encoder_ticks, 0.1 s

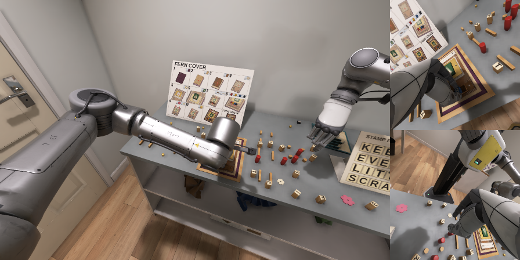R joints 61 84 -52 100 133 -102 -99, 495 -425 152, 0 0 -100, -70 71 0, 10, tips 16 32 134, 16 70 135, 7 47 81, -11 44 71. L joints 84 23 -89 116 51 -80 98, 517 -120 31, -15 7 -99, -94 30 16, 4, tips 16 -36 134, 17 -63 135, 7 -48 68, -11 -46 61. Torso joints 653. Base. Head -1 41. Camera 140 -4 539, 75 -1 -66, -1 -100 0
2742,3007,1459,3184,3556,888,919,10,16,32,134,16,70,135,7,47,81,-11,44,71,3006,2314,1032,3363,2625,1142,3158,4,16,-36,134,17,-63,135,7,-48,68,-11,-46,61,653,0,0,2048,2040,2518

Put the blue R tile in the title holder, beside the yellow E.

2742,3007,1459,3184,3556,888,919,10,16,32,134,17,69,135,7,46,80,-11,44,71,3006,2315,1033,3360,2626,1144,3154,0,17,-47,131,19,-51,132,7,-48,68,-11,-46,60,653,0,0,2048,2040,2518
